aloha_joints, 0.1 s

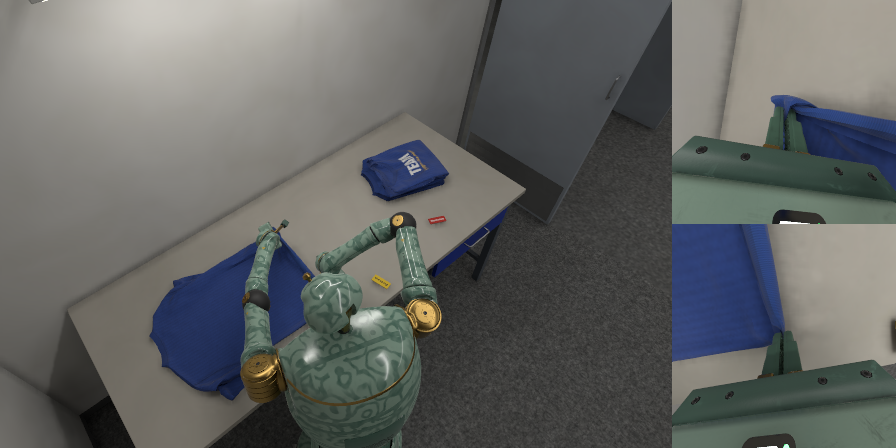R joints 114 20 -121 112 113 -73 90, 424 -77 853, 1 -2 -100, 31 -95 2, 2. L joints 78 -3 -52 30 46 -50 -35, 790 56 861, 70 -18 -69, -72 -24 -66, 4. Torso joints 266. Base. Camera -406 185 2342, 60 -21 -77, -36 -93 -3
[1.355, -0.055, -0.915, 0.525, 0.802, -0.866, -0.611, 0.04, 1.990, 0.346, -2.112, 1.950, 1.966, -1.279, 1.575, 0.02, 0.266, 0.000, 0.000, 0.000]

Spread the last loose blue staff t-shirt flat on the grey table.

[1.389, -0.136, -0.878, 0.312, 0.832, -0.733, -0.776, 0.00, 1.956, 0.314, -2.147, 1.921, 1.923, -1.281, 1.595, 0.00, 0.267, 0.000, 0.000, 0.000]
